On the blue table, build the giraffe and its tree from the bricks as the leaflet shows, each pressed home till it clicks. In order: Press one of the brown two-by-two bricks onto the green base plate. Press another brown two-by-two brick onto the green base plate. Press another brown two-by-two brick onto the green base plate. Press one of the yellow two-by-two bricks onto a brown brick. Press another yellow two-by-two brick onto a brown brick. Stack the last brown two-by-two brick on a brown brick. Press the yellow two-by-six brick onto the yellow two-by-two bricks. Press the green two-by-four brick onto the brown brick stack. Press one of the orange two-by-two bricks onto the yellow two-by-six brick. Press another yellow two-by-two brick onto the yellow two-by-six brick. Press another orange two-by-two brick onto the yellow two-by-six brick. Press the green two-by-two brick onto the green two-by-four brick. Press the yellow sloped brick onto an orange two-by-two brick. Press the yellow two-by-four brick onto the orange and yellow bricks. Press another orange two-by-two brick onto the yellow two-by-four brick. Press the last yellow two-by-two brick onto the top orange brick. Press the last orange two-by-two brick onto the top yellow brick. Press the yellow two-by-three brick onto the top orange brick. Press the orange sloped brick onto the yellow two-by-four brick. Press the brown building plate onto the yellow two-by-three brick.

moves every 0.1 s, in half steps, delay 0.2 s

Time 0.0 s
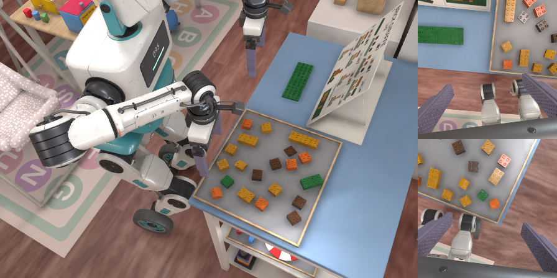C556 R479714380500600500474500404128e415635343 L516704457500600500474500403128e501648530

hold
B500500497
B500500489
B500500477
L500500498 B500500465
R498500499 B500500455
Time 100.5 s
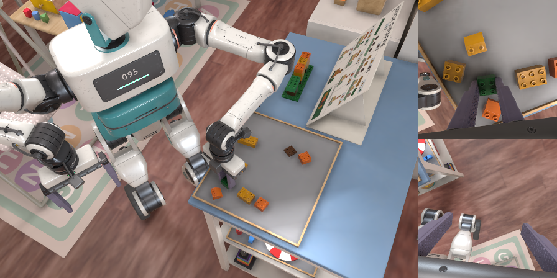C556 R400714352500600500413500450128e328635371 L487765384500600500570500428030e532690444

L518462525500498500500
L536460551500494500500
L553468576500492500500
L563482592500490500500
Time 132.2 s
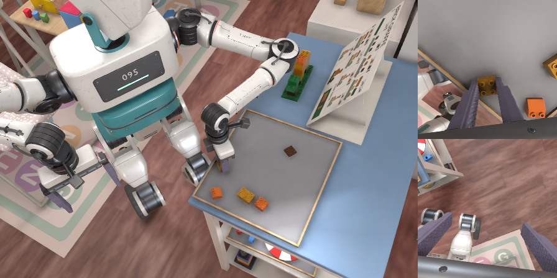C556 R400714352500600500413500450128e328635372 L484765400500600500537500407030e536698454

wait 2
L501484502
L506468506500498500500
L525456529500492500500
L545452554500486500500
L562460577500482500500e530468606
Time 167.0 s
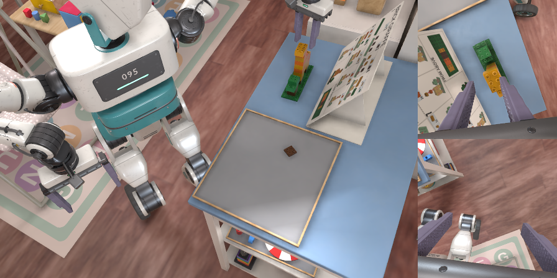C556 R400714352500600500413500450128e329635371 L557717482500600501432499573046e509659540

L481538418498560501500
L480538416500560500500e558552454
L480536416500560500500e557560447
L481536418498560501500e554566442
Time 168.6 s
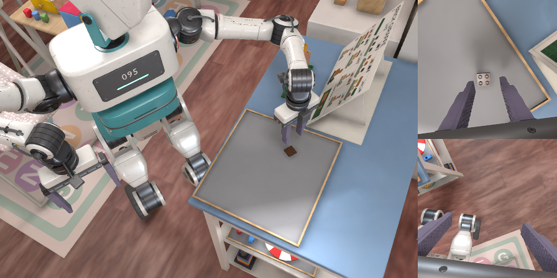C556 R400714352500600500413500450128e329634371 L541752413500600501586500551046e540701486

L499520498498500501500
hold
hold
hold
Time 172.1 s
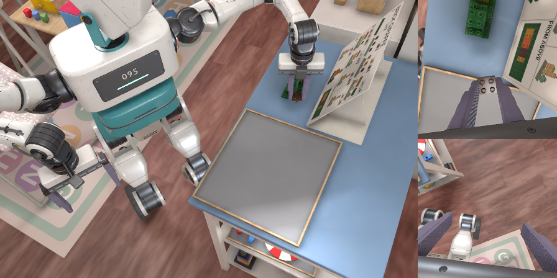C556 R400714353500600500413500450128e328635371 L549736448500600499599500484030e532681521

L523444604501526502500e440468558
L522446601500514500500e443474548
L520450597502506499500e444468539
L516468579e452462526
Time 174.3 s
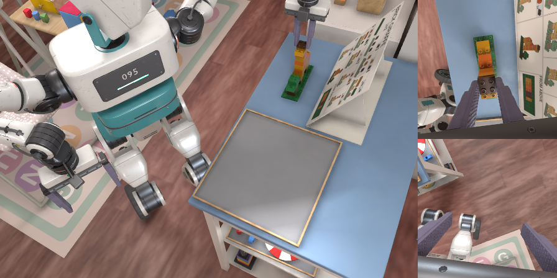C556 R400714352500600500413500450128e329635371 L557723490500600500589500455030e506663544

L499516503
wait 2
L500506500
L500502500501500502529
hold
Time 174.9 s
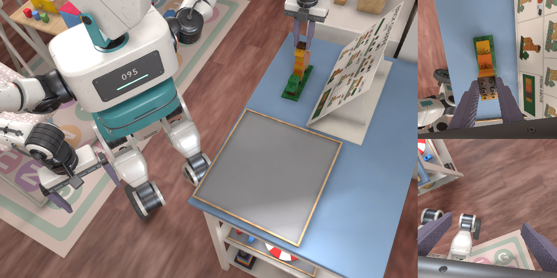C556 R400714352500600500413500450128e329635371 L557723490501600500589499455030e505663544

hold
hold
hold
L500498500
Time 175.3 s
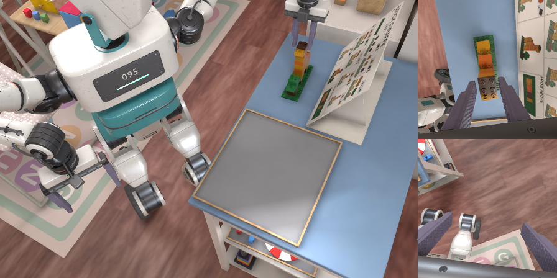C556 R400714352500600500413500450128e328635371 L557724490500600500589500455051e506664544

L500496500500500500540
L499484498500500500540
L495472491500500500540
L480470467500500500528
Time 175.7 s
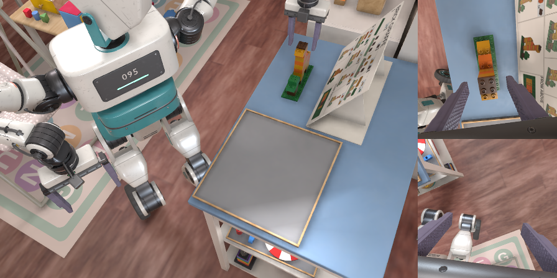C556 R400714352500600500413500450128e328635371 L557723490500600500589500455080e506663544

L464476436
L448486410
L441492396
L441496396e554500450
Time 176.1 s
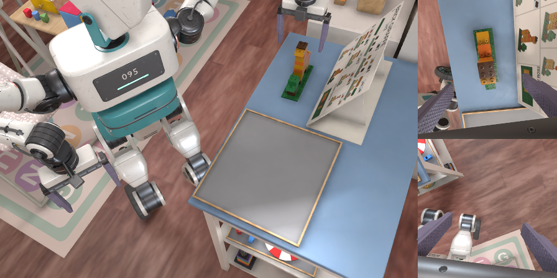C556 R400714353500600500413500450128e329635372 L553717483500600500589500455128e509663542

L445498407e547488447
L458500432e537496457
L475500456e524500472
L490500478e508494487
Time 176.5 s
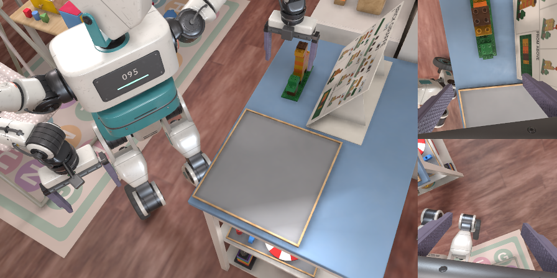C556 R400714352500600500413500450128e329635371 L541716461501600501589500455128e520663532

Le499496498
hold
hold
hold
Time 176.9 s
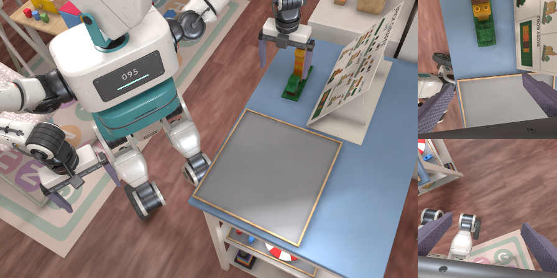C556 R400714352500600500413500450128e329635371 L537716455500600500589500455128e523662528

hold
hold
hold
hold
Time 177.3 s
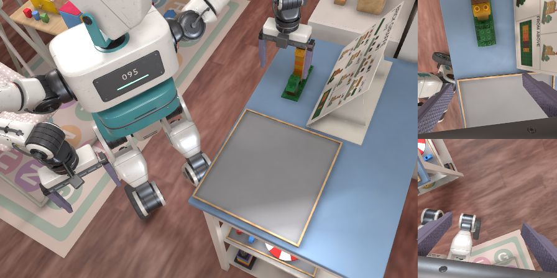C556 R400714352500600500413500450128e328635372 L537716455500600500589500455128e523663528

hold
hold
hold
hold
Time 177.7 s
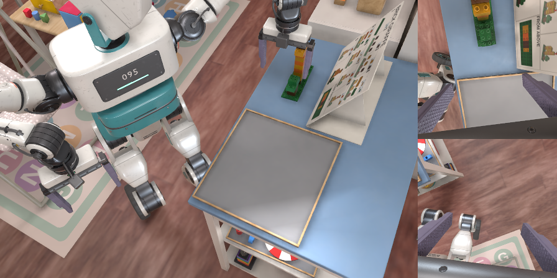C556 R400714352500600500413500450128e328635372 L537716455500600500589500455128e523663528

done
